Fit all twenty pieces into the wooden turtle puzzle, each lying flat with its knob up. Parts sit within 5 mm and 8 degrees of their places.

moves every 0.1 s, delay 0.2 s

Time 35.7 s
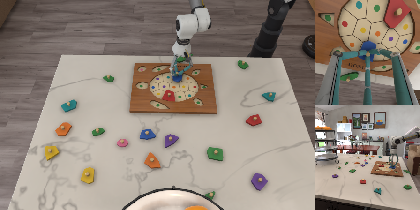C553 R525740485493600501403493523007t500491697i510506698m492506698e539642573

R503501502
R503501501
hold
R501500500
hold
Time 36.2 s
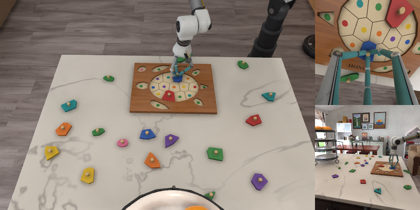C553 R525742485494600501403493523007t500491697i510506698m492506698e539643574

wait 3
R502499499
hold
Ri466480481m533481482
hold
hold
Rt500513495i482489492m517490492
Rt500499500i500499500m501500500
R502498500i501500500m499500500
Rt500499500i501501500m499501500
Rt500499500i501501500m499501500
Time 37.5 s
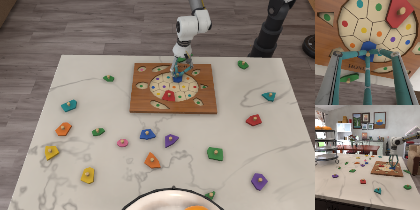C553 R525742485493600501403493523009t500490697i510506698m491506698e539643573

R501497500t500498500i502501500m498501500
R501491500t500489501i509504500m490505500
R501484500t500483502i513507501m486507501e500501499
R504482500500499500500t500484502i512507501m487507501
R510483499500496499500i508505501m492504501
R522483495500489499500
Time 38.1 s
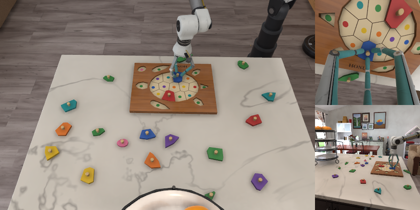C553 R525740484493600501403493523031t500478698i520511699m481511699e539642574

R537483491500481499500t500499500
R554485485500471499500t500499500e499498487
R569489481500464499500e498501481
R578493478501459499500e498502471
R582496478501457499500e498502466
